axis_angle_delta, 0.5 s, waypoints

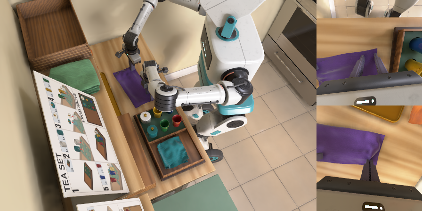R 499 -161 34, 4 -7 -100, 47 -88 8, 2. L 402 22 14, 0 -1 -100, -47 89 -1, 37. Base. Camera 437 776 1230, -5 -49 -87, -100 7 3

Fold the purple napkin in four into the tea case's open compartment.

right position: 0.0 0.0 -1.9; gripper: 0.3
left position: -0.1 0.1 -0.2; rotation: 0.86 0.50 -0.08 0.2; gripper: 3.7
base: 0.0 0.0 0.0
